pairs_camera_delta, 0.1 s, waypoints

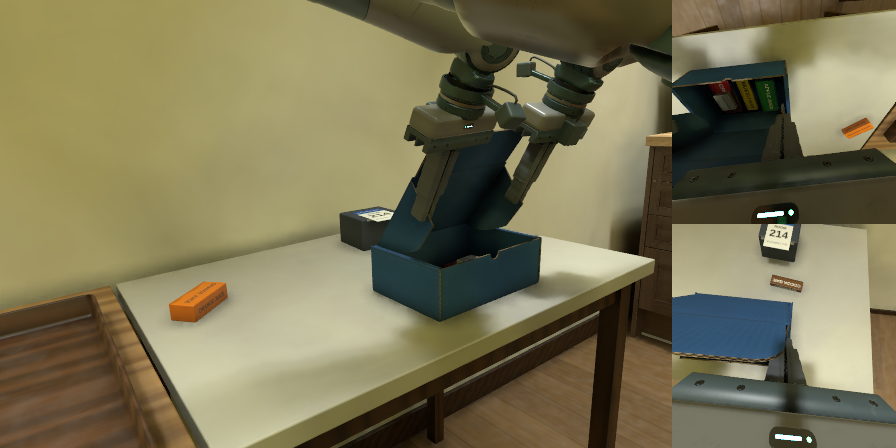R 320 -52 824, -21 79 58, 86 -14 50, 2. L 134 -21 711, -18 80 57, -81 21 -55, 2. Base. Camera 322, -6 -97 -24

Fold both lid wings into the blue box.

R: position x=+0 y=+0 z=+0 rotation rx=-0.3 ry=+0.1 rz=-0.5 grip=-2 | L: position x=+0 y=+0 z=+0 rotation rx=+0.2 ry=+0.0 rz=-0.1 grip=+20 | base forward=+1 left=+0 turn_left=+0.0
